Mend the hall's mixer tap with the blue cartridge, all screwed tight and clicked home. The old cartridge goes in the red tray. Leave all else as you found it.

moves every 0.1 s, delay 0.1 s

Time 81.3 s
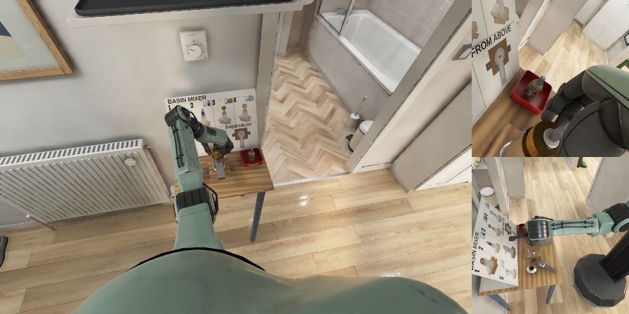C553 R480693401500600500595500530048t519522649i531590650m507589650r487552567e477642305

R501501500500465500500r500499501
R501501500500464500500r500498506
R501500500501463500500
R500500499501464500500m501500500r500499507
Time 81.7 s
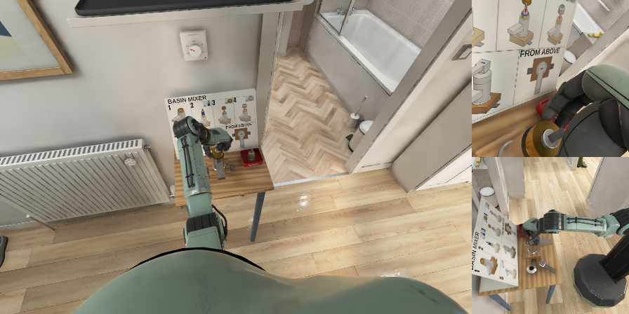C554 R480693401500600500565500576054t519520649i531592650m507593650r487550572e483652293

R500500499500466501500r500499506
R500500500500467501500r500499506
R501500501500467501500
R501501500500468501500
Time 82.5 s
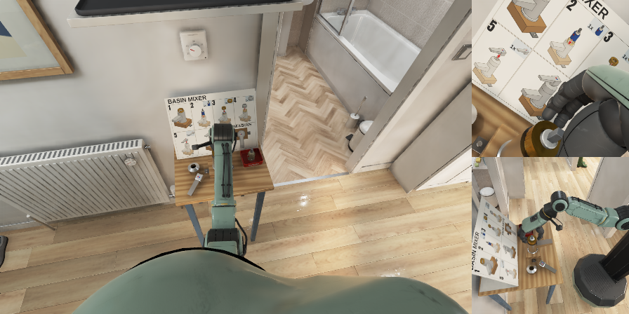C553 R480693401501600500470500595054t519520649i531592650m508593650r487548580e495655290

R500500500500467501500
R501500500499466501500
R501500500499465501500
R500500500499465501500
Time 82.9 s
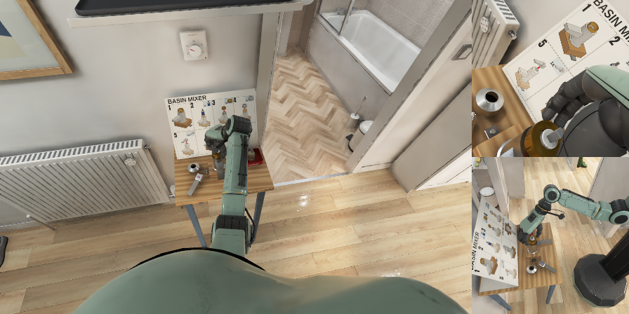C553 R480693401501600501431500572054t519520649i531592650m508593650r487548580e499651296

R500500500499466501500
R500499500499467501500
R500499500499468501500t500501500i500499500m500499500
R500499500499471500500t500504500i500496500m500496500
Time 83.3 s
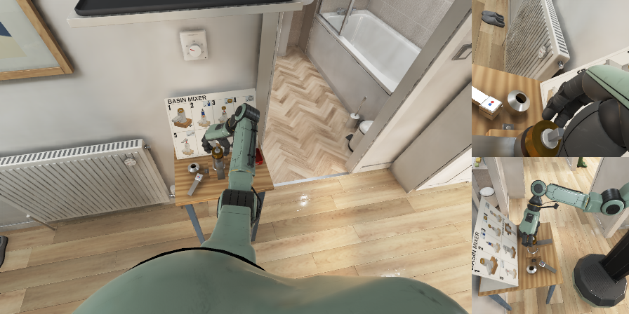C553 R480693401500600501402500522053t519520649i531592650m508592650r487548580e503637313

R500499500499475500500t500505500i500495500m500495500
R500499500499489500500t500505500i500495500m500495500
R500499500499509500500t500501500i500499500m500499500
R500500499500522500500t501515497i499493499m500494498r500500498
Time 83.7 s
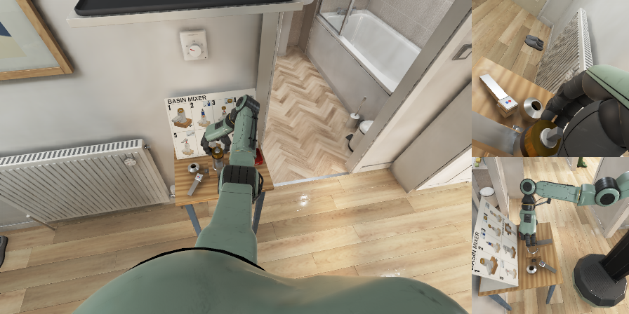C554 R480693401500600500400500507045t519523649i531588650m508587650r487548580e503630318

R500500499500529500500t503528493i498487497m499488496r500500496
R500500499500532500500t504532491i498485496m499486495
R499499499500532500500t505527493i499486497m499488496r500500496
R499499499501533500500t505526494m500488497r500500497
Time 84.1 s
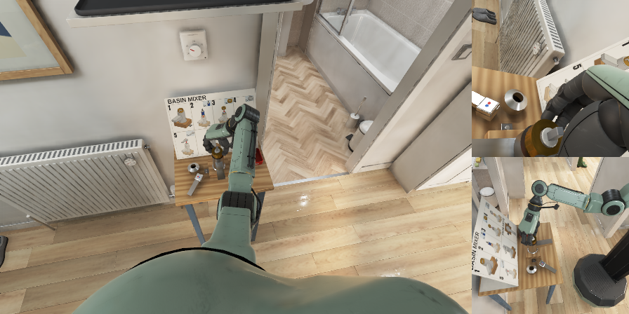C554 R481693401500600500411500545041t518527648i530587650m508586649r487548576e502641308

R499499500501535500500t504523495i499487498m500489498r500500497
R498499499500536500500t503518496i499490498m500492498r500501497
R498500499500535500500t503514497i499492498m500494498r500501497
R498500500501533500500t503510499i499494499m500496499r500501497
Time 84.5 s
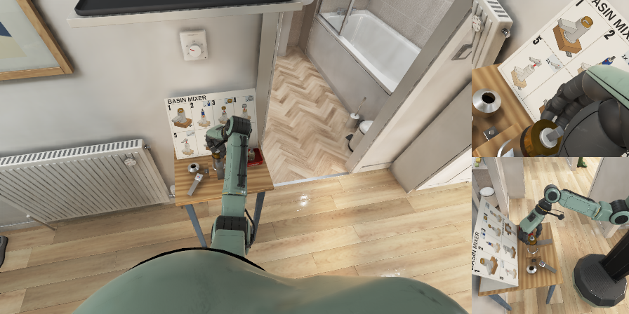C553 R481693401500600500452500587041t518525648i531586650m508585650r487549571e497653293

R499499500501533500500t503508499i499496499m500497499r500501497
R498499500500533500500
R498500500500533499500m500497499r500501498
R498500500500533499500t503510498i499495499r500502499
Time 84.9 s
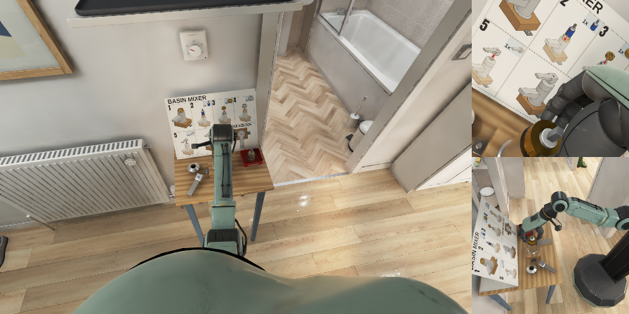C553 R481693401500600500500500600043t519525649i531587650m508586650r487551568e492656288

R498499500500533500500t503512498i499494499m500496499
R498499500501533500500t503514498i499492499m500494499
R499500501501533499500t504517497i499491499m500493498
R499499501500533499500
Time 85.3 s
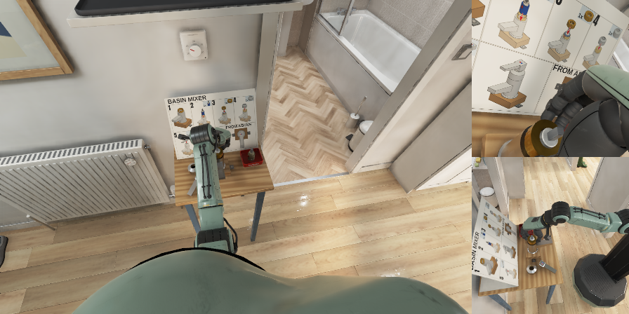C553 R481693401499600500548500588042t519525649i531586650m508585650r487552567e486655289

R498499501499535500500t503515497i499492498m500495498
R498500501500538500500t503513498i499493499m500496499
R499500501500538499500t503511498i499494499
R499499501499536499500
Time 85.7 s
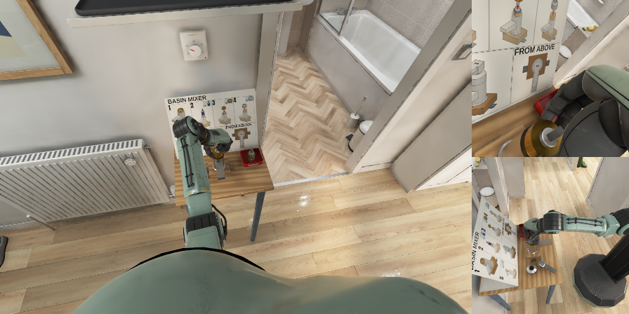C553 R480693401499600501587500549042t519525649i531587650m508586649r487552567e479647299

R499499502499533499500m500496499
R499499502500532500500
R500499501500530500500t502506499i500497499m500498499
R500500502500527500500t501501500i500499500m500499500
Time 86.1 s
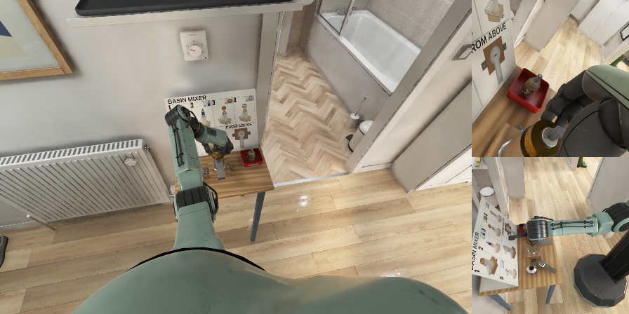C553 R480693401500600501600500503043t519525648i531587650m508586649r487552567e474634313

R500499502500518500500t501500500i500501500m500501500
R500499501499498500500t501500500
R500500500499482500500t500499500i500502500m500501500
R500499499500474500500t500499500m500501500
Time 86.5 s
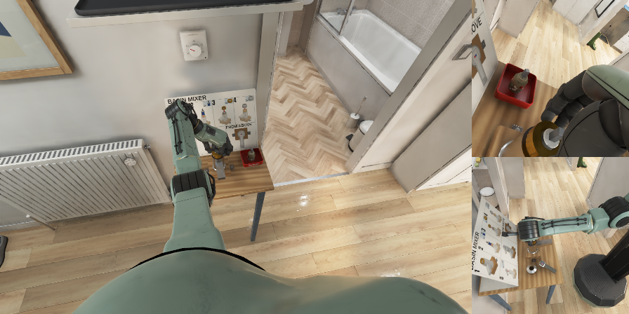C554 R480693401500600500600500501046t519523649i531588650m507588650r487552567e474633313

R500499499501471500500t500496500i500504500m500504500
R500500499501470500500i500504500
R500501500500468500500t500498500r500498504
R500501500500465500500i500501500r500499506
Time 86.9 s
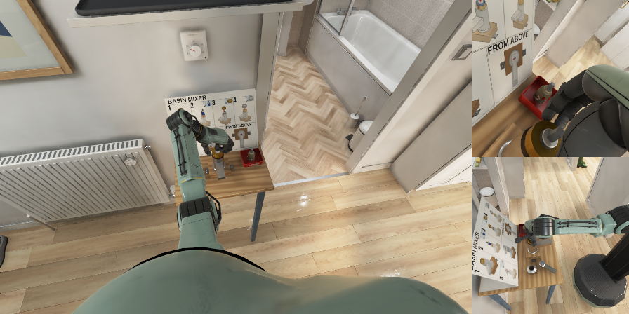C553 R480693401500600500589500547053t519520649i531592650m507591650r487552568e479646301

R500501500501463500500m501501500r500499506
R500500499501464500500r500499506
R501500499501466500500r500498505
R500500500500467501500r500498505
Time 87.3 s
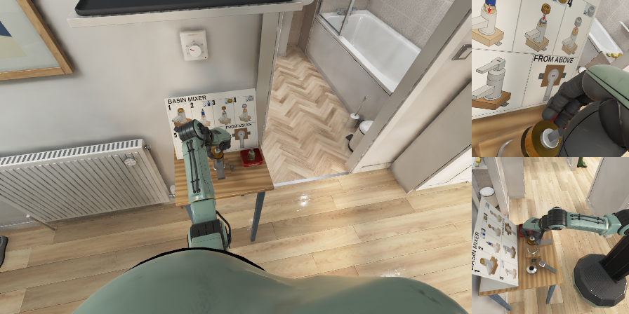C553 R480693401501600500551500586054t519520649i531592650m508592650r487549577e485654290

R500501501500467501500
R500500501501467501500
R500500500500468501500
R500500500500468501500
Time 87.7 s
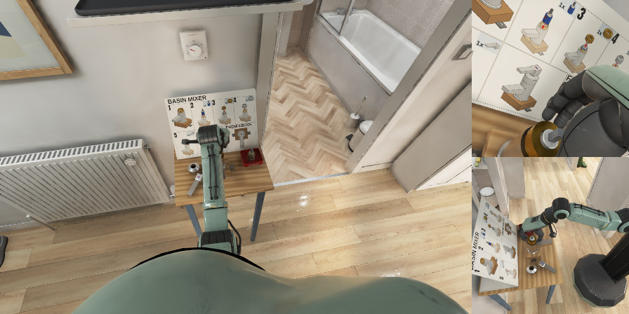C553 R480693401501600500503500600054t519520649i531592650m508592650r487548580e491656287

R500500500500468501500
R500500500500468501500
R500500501499468501500
R500500501499467501500
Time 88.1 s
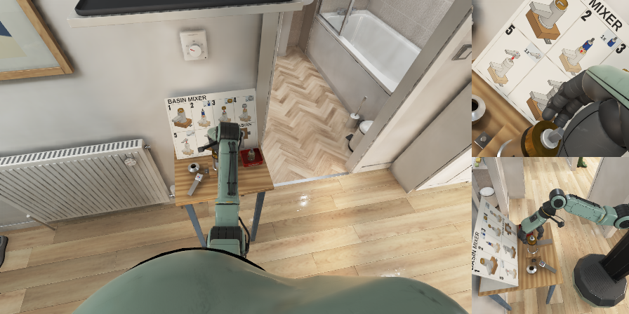C553 R480693401501600500455500589054t519520649i531592650m508592650r487548580e497654292

R500500500499466501500
R500500500499465501500
R500500500499465501500
R500499500499467501500
